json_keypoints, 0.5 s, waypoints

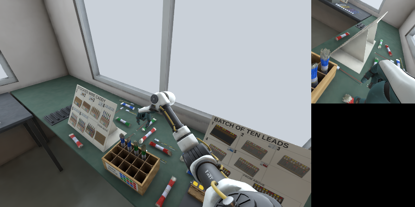R 566 -389 932, -4 24 -97, 95 31 3, 20, tips 15 23 124, 15 71 125, 6 44 74, -10 40 66, -22 39 60. Base. Head -40 32. Camera 80 -63 1466, 63 -55 -55, -64 -76 2
{"arm": {"points": [571.2, -417.8, 1048.6, 547.2, -395.7, 931.4, 584.7, -383.2, 932.8], "thumb": [15.0, 22.9, 124.3], "index": [15.2, 71.3, 125.1], "middle": [6.4, 43.6, 74.2], "ring": [-10.2, 40.2, 65.8], "little": [-21.8, 38.7, 59.7]}, "base": [0.0, 0.0, 0.000], "head": [-0.700, 0.551]}

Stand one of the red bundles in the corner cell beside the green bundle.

{"arm": {"points": [585.0, -427.0, 1027.4, 559.1, -401.3, 911.3, 597.8, -392.8, 911.3], "thumb": [15.2, 22.7, 124.4], "index": [15.1, 71.1, 125.0], "middle": [6.3, 43.9, 73.9], "ring": [-10.2, 40.0, 65.1], "little": [-21.5, 38.6, 59.7]}, "base": [0.0, -0.1, 0.000], "head": [-0.698, 0.551]}
